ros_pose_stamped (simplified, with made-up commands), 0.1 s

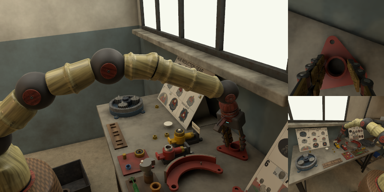R 811 -400 836, 34 1 -94, 2 -100 0, 47. Camera 21 -829 1432, 57 73 -39, 76 -64 -8
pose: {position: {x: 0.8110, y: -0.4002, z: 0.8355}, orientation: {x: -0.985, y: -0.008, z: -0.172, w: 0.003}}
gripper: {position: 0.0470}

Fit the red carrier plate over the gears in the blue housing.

pose: {position: {x: 0.8052, y: -0.4010, z: 0.8467}, orientation: {x: -0.985, y: -0.008, z: -0.173, w: 0.003}}
gripper: {position: 0.0365}
